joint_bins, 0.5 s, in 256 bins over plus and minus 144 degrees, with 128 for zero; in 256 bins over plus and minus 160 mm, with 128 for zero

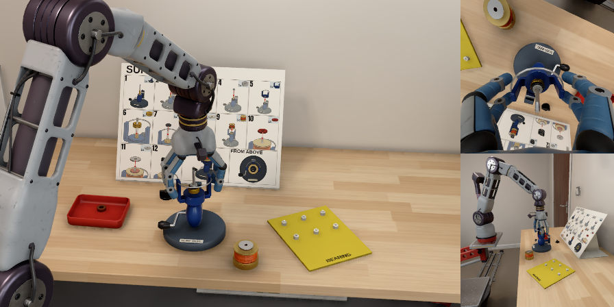R joints 29 24 105 0 51 -140, 765 -256 130, 0 0 -100, -36 93 0, 80, tips 18 -48 146, 18 48 146, -18 48 146, -18 -48 146. Torso joints 334. Camera -517 -414 952, 87 5 -50, 7 -100 1

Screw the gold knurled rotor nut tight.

128 128 128 128 128 128 186 128 126 128 128 129 128 128 129 128 128 127 128 128
